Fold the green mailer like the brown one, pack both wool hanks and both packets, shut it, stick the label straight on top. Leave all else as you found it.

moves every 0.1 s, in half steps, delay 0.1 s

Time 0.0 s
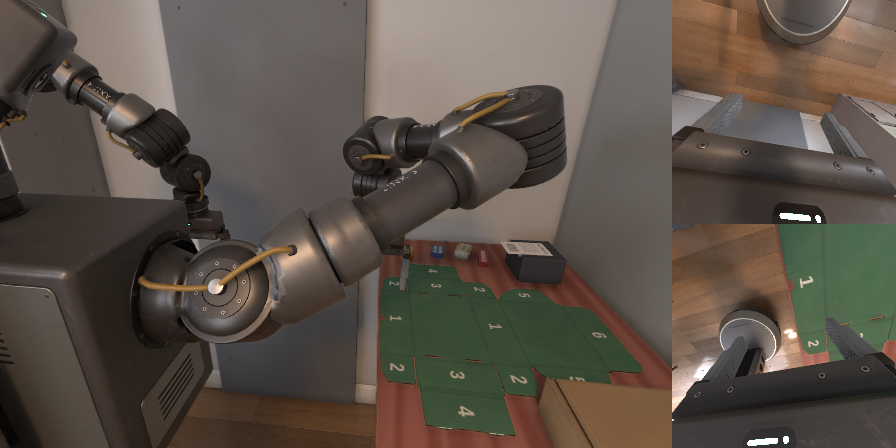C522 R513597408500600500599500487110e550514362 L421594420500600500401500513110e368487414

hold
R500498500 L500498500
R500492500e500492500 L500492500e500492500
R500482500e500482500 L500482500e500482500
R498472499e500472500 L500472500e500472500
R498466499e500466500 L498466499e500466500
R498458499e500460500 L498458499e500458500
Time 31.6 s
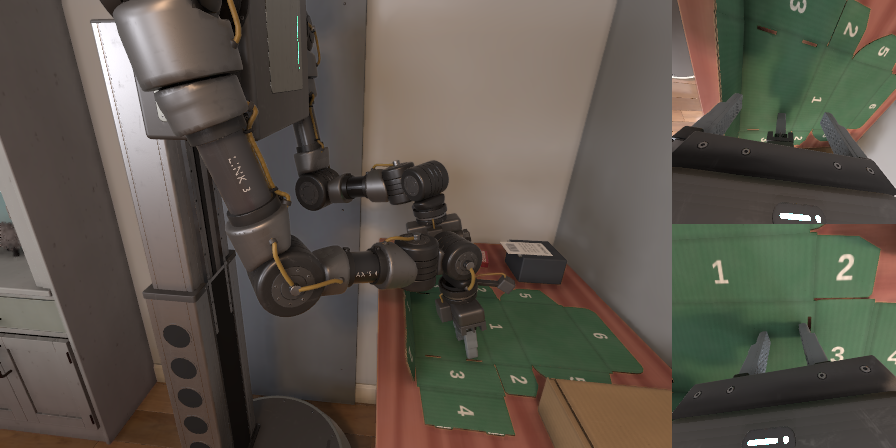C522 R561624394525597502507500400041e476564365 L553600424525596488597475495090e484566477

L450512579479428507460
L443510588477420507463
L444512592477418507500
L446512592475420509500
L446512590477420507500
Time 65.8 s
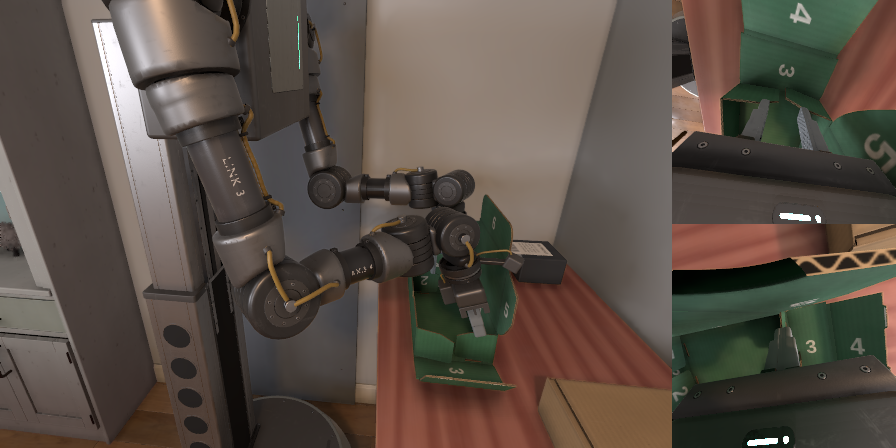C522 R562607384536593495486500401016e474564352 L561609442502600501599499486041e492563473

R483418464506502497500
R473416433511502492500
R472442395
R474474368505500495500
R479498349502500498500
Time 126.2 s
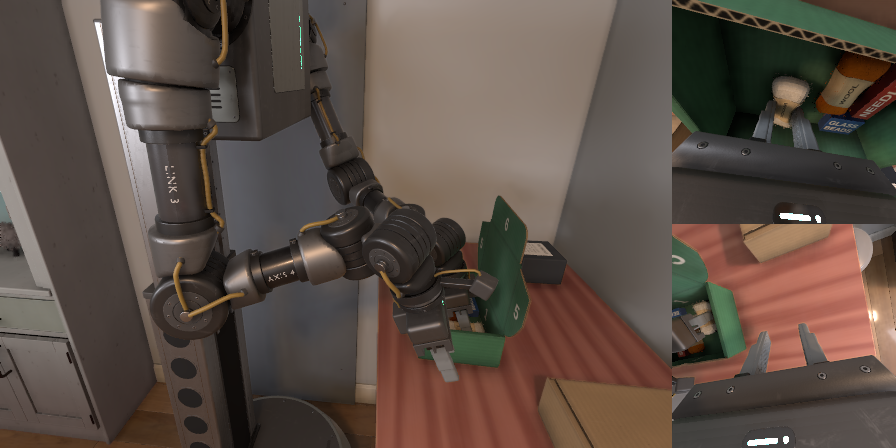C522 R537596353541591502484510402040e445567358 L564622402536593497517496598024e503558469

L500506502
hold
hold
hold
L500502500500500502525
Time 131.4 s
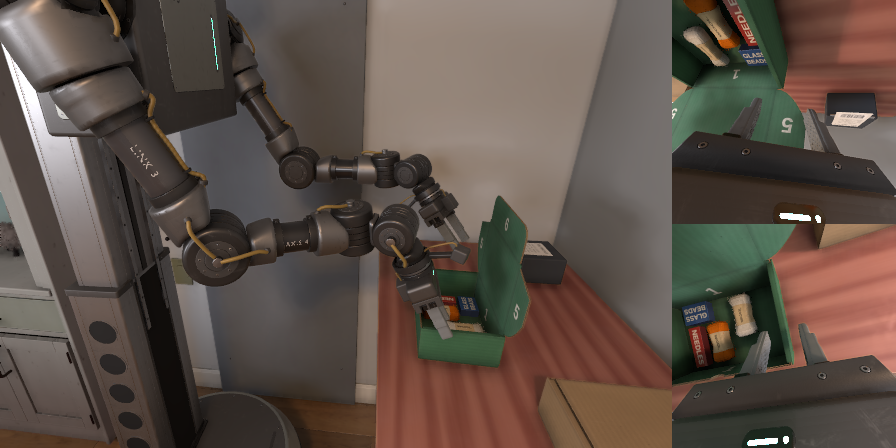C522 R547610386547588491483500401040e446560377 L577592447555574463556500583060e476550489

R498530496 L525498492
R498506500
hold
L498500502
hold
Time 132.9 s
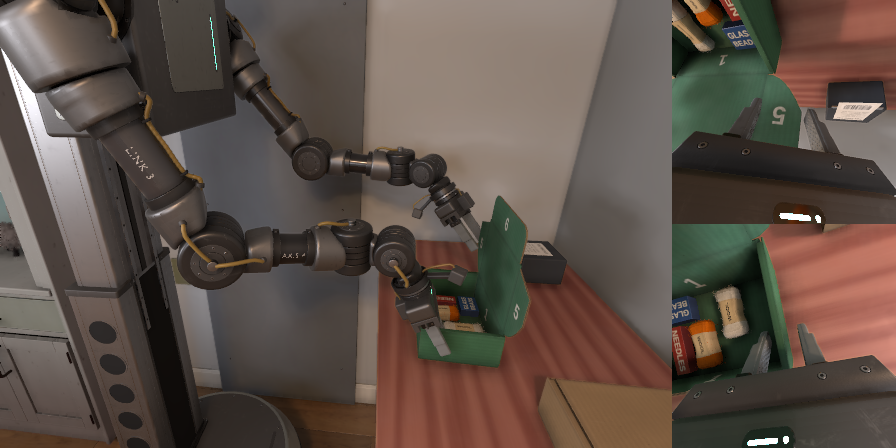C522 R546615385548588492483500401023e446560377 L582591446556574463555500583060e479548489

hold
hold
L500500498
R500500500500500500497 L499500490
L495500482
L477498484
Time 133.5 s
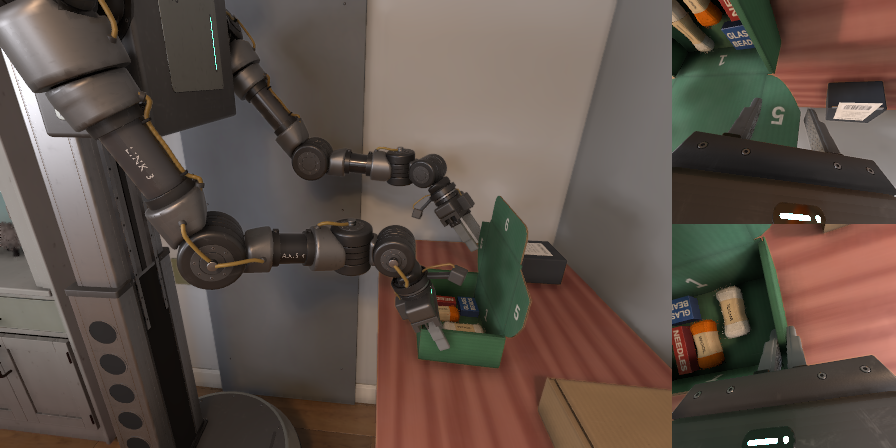C522 R546615385548588492483500401009e445560377 L582592445556574463555500583060e479548488

L459500489
L445500489
L444502481
L447502470
L454500460
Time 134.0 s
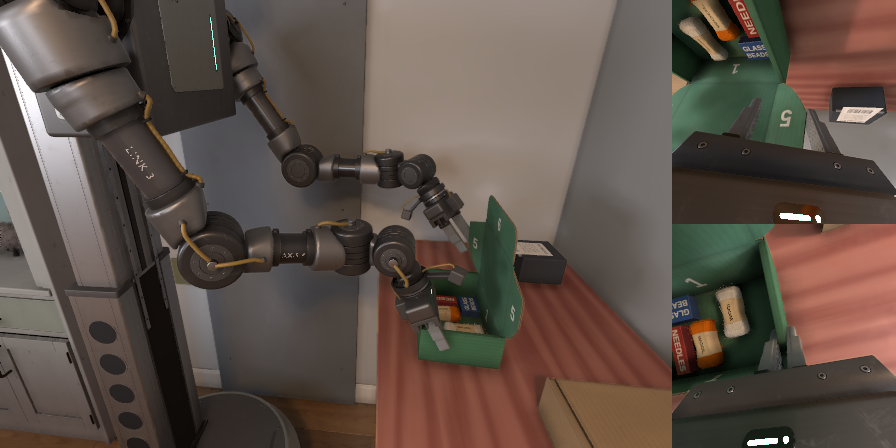C522 R546615385548588492482500402009e446560377 L572591442556574463555500584061e469554488

L461498445
L468496432
L487498421
L507500421
L534500429
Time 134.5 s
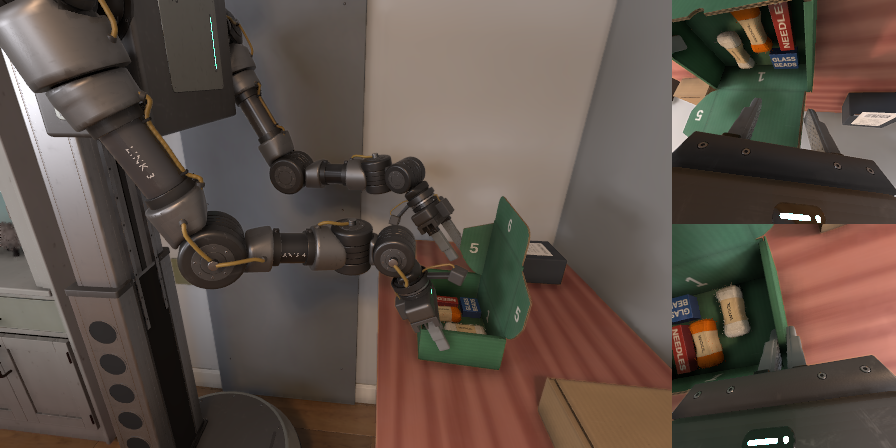C522 R546615385547588491482500402009e446560377 L566591429556574463555500583060e467555482

L551500444
L565500460
L568498474
L547498488
L524496494
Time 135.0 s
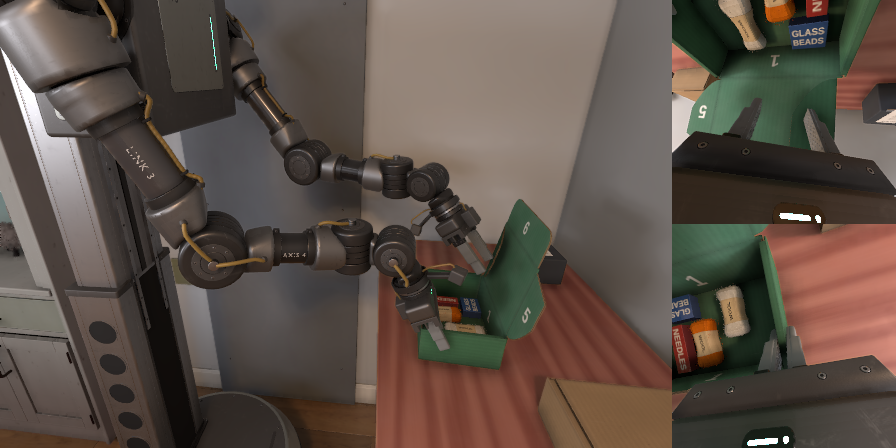C522 R547615385548588491482500402009e446560377 L578591418555575463555500583060e481544474

L506496499
L502496502
hold
L494498502
L452498502
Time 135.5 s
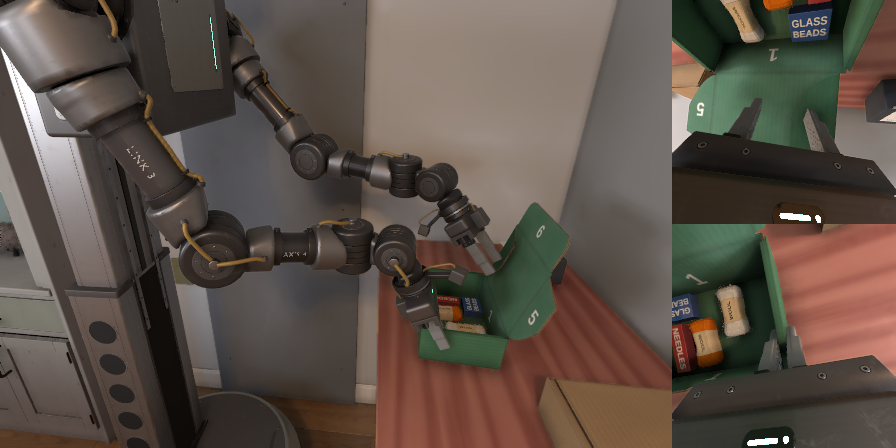C522 R547615386547588492481501402009e446560377 L580591417555575463555500583060e481544474

L406500504
L385502512500496500500
L398504527500488502500
L433512562502470506500
L462520594505454510500
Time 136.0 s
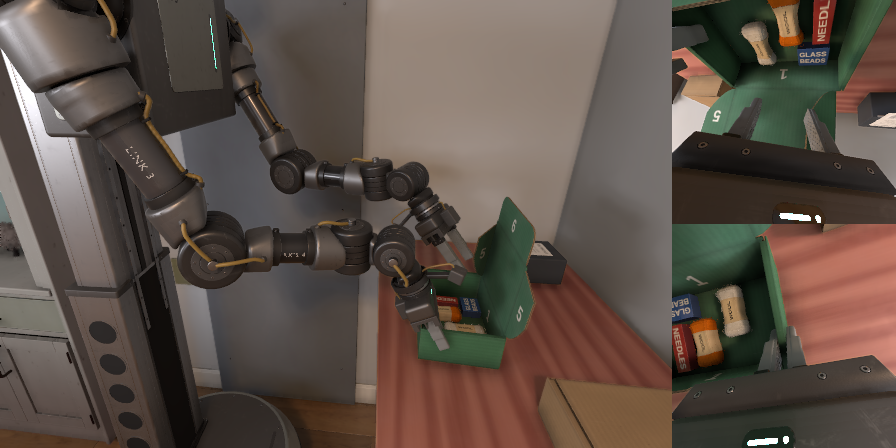C522 R546615385548588492483500402009e446560377 L561591421557575466551500586060e462557481

L483526610505448512500
L489536603503450510500
L492556569503466508500
L495578537502482504500
L499596512
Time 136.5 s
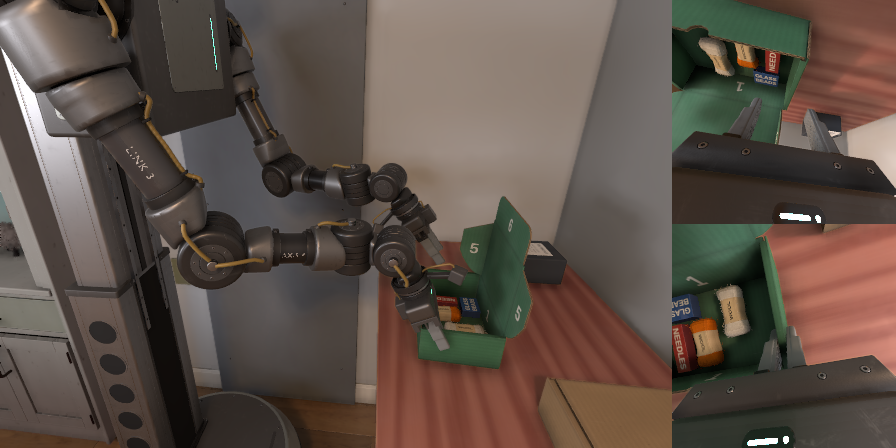C522 R546615385548588492483500401009e446560377 L557600441559580488519500598060e459560489

L498600504500498500500
L498570500
L498530500
hold
hold
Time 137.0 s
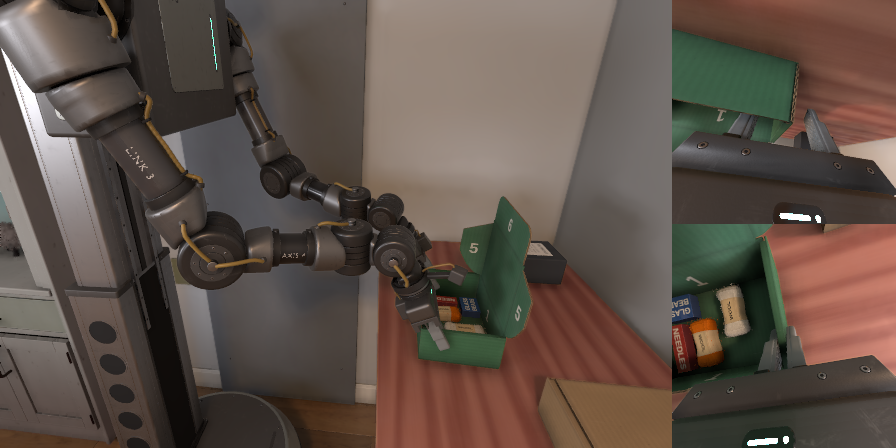C522 R546615385548588492483500401009e446560377 L557615442559580490517500599060e458560487

hold
hold
R500498502
L500500500
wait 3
R500500500500500500540 L500500500500500500460
R500500500500500500540 L500500500500500500460
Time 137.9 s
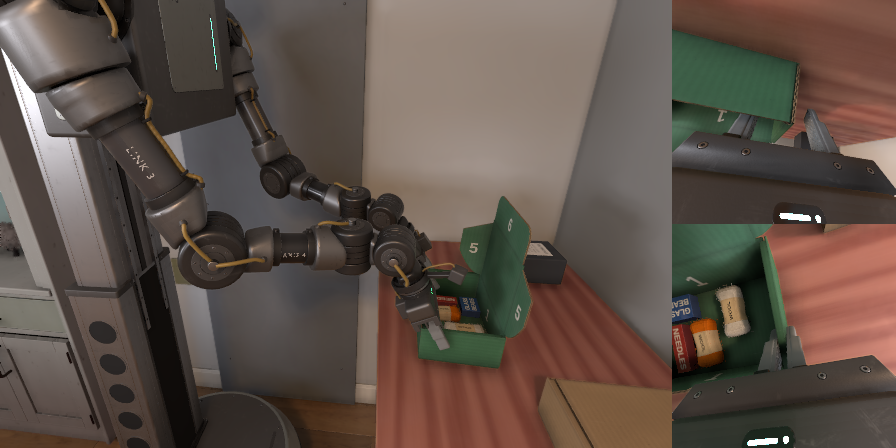C522 R546615386548588492483500401009e446560377 L557615442559580490517500599060e458560487

R498500500500500500540 L500500500500500500460
R498500500500500500540 L500500500500500500460
L500500500500500500472
hold
hold
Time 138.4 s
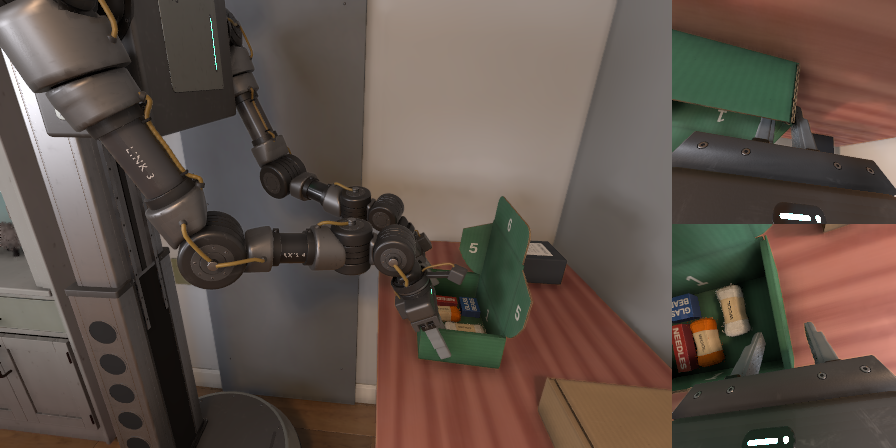C522 R546615386548588492483500401060e446560377 L557615442559580490517500599009e459560487

L500498500500500500497
R500480500
R498444500500502500500
R502414496500498496500
R509406489500492494500
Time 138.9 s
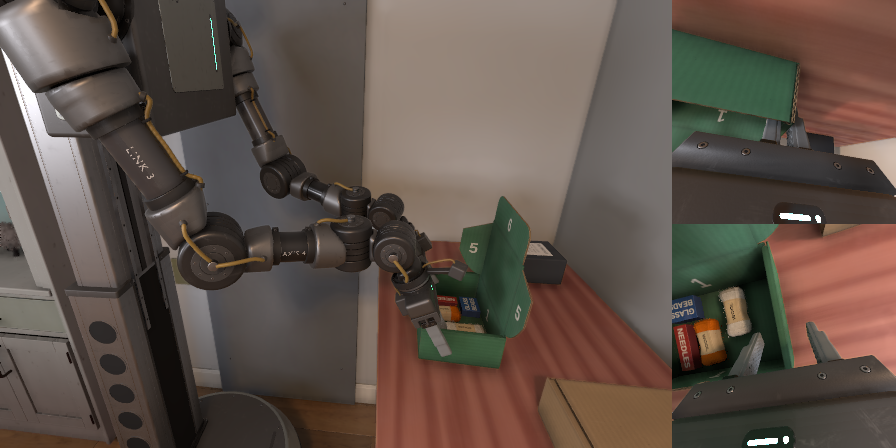C522 R546607386548587492483500401060e446560375 L557615442559580489517500599009e459560487

R524420478499478488500
R543438466500462480500
R558458453500452474500e488502529
R566468448499448470500e510492523
R573476456500458476500e543480506
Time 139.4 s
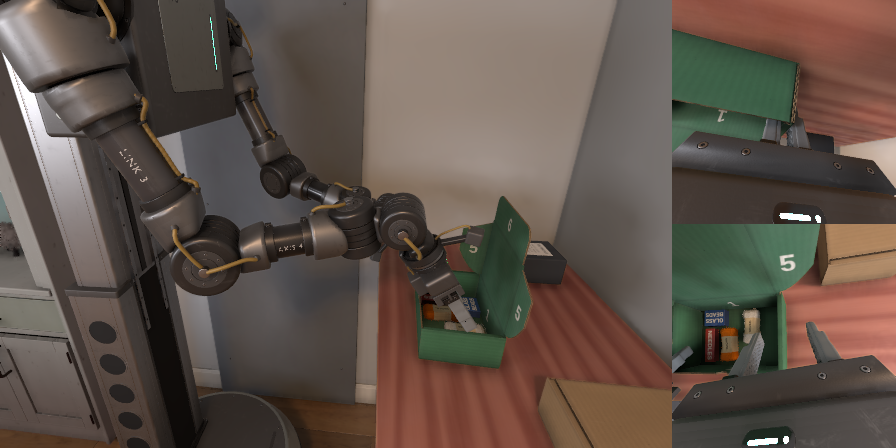C522 R555594379560580505508501400060e446560375 L557615442559580490517500599009e459560487

R580486469503474486500e565470491
R571494490
R545498508
R506500522
R472498522
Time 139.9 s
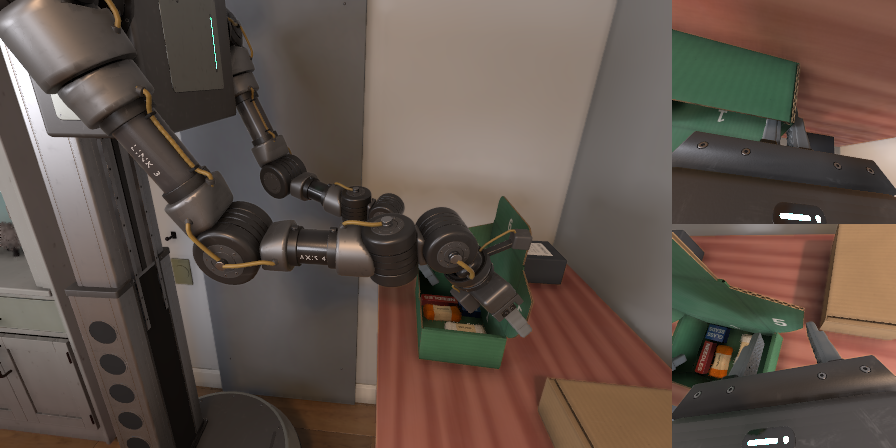C522 R569591375565575516523500403060e456555374 L557615442559580489517500598009e459560487

R454498526500500498500
R453500532
R459502542e458518504
R466500551e466516497
R475500560
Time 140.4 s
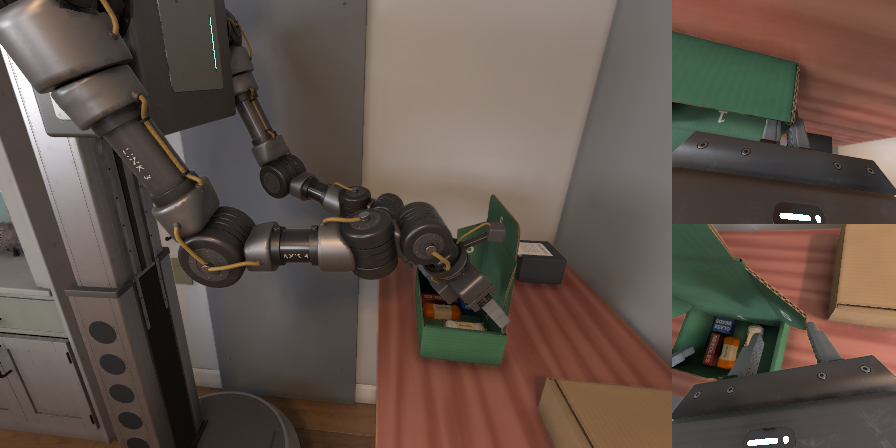C522 R560591381566574515522500403060e447560375 L557615443559580490516500599009e459560487

R484498572
R502496576e508496505
R524498574e532486497
R545500562e552476500
R562500545
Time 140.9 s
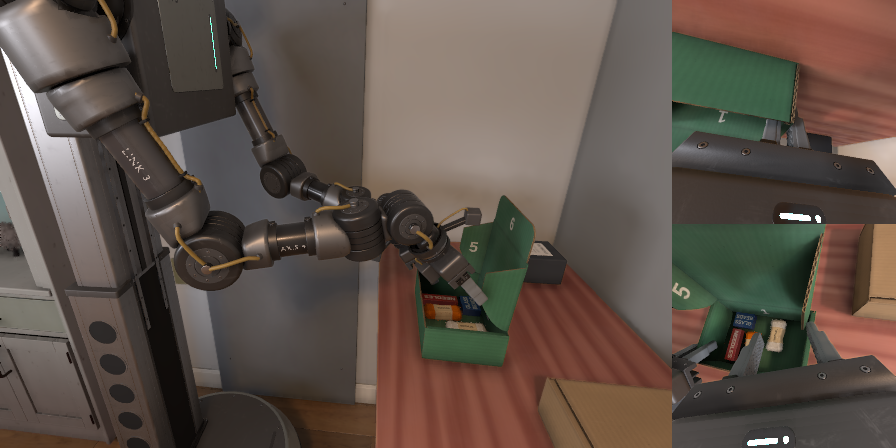C522 R561590397565574515523500403060e450558376 L557615443559580491516500599009e459559487

R572500524
R577498506
R562498497 L498500498
R534498497
hold
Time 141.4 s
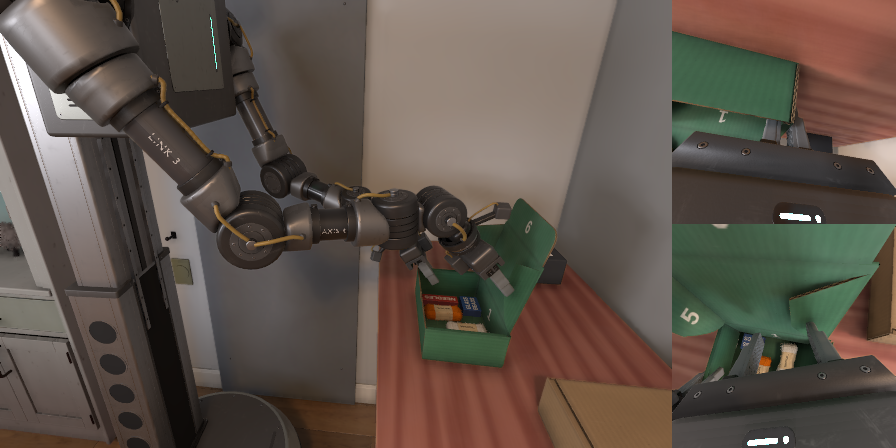C522 R576591401565574515523500403060e464550378 L557615442559580490516500599009e459559487

R502498500
hold
hold
R477498508
R432498526
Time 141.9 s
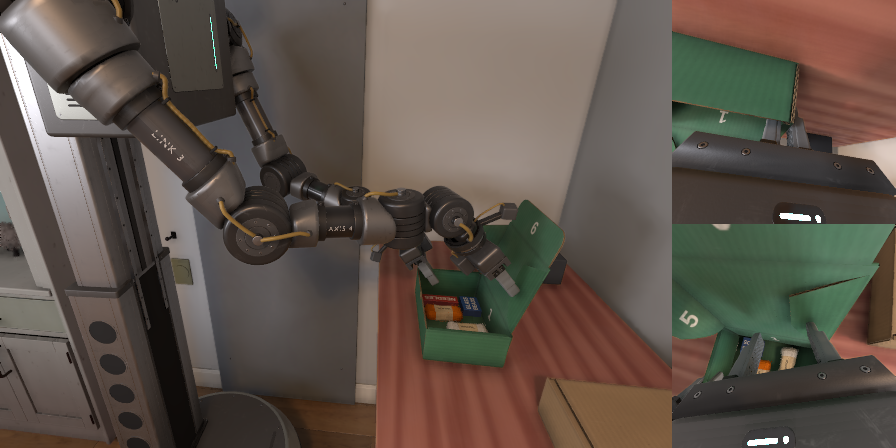C522 R576590401565574515523500403060e463550378 L557615442559580491515500599009e459559487

R401496536496498498500
R403490536488494497500
R434474522475488494500
R468462507463482491500
R496448496451476488500
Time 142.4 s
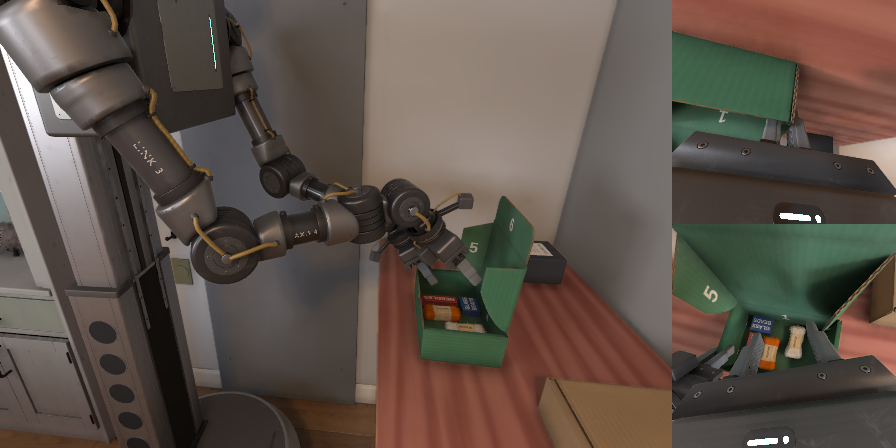C522 R559587407567574511527490404060e451558372 L557615442559580490517500599009e459560487

R511440489443472485500
R517436489440470483500
R519434486438470483500
R519432488438470483500
R519432488439472485500
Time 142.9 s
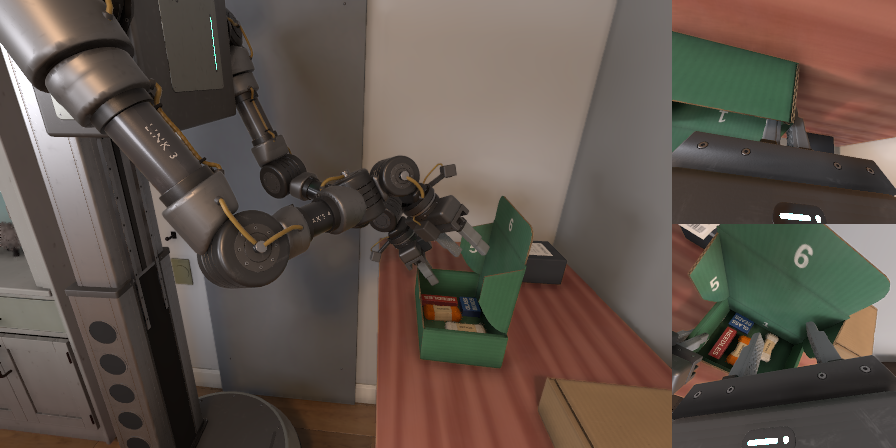C522 R562571404577564492543440432060e469547354 L557615442559580490517500599009e459560487

R519432490439472485500
R519430490438472483500
R525428490440472479500
R535424487442474475500
R555420485451482466500
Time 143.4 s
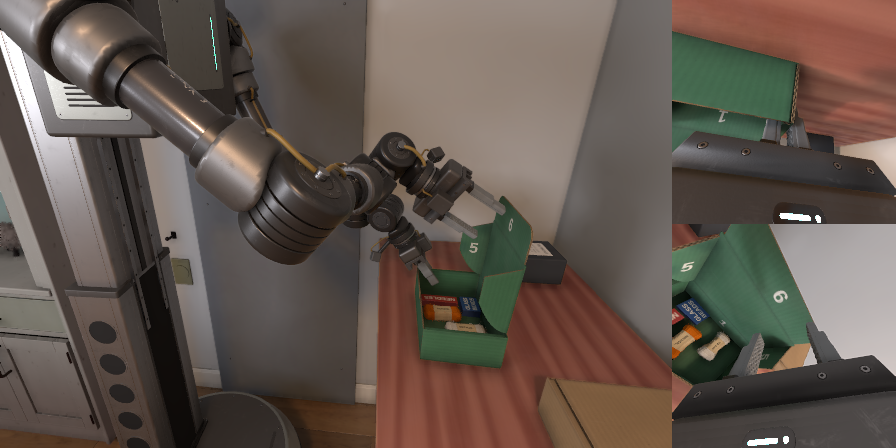C522 R567556402587547484542413474060e488524344 L557615442559580490517500599009e459560487

R575424484464490457500e556408517
R577444486481496459500
R567474490492498473500
R544500492497500488500
hold
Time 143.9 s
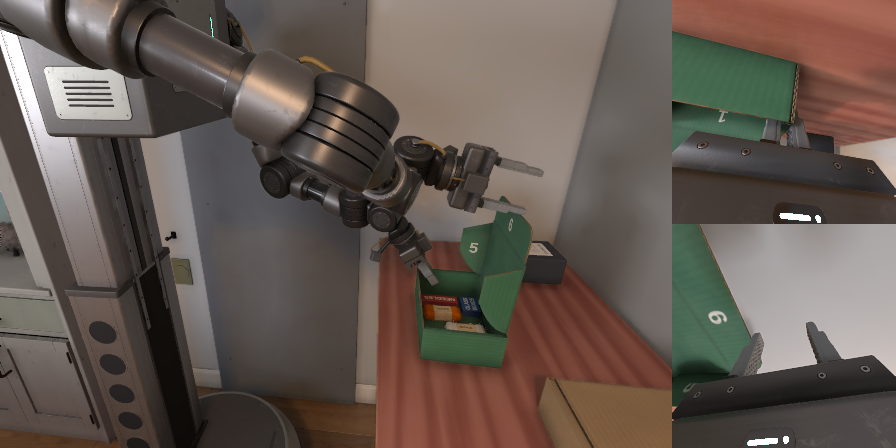C522 R584544398597517482517401497060e495513348 L557615442559580490517500599009e459560487

hold
R498500500
hold
R500502500500500500490
R502506502
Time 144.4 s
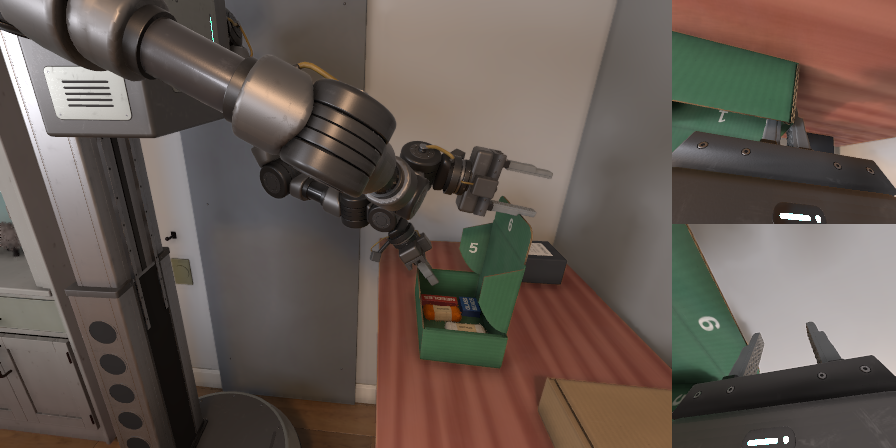C522 R584544398597517482517401497059e495513348 L557615442559580490517500599009e459560487

R506512503500498500500
R508516505
R506516505
R495512506
R478506506
